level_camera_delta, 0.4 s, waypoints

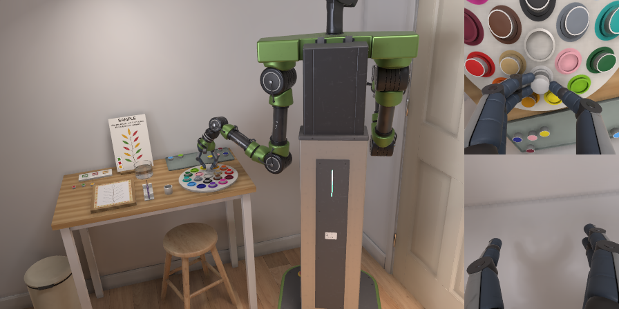R 703 590 2180, 20 13 97, 3 -99 12, 126, tips 0 -75 146, 12 74 147, -12 74 147. L -186 899 1949, -1 100 3, -99 -1 13, 22, tips 0 20 145, 12 -19 146, -12 -20 147. Base. Camera 1746, -3 40 92, 100 7 0

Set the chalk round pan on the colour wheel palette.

R500500500t500500500i500500500m500500500 L499512499500500500506t500504500i500497500m500497500 B500500500
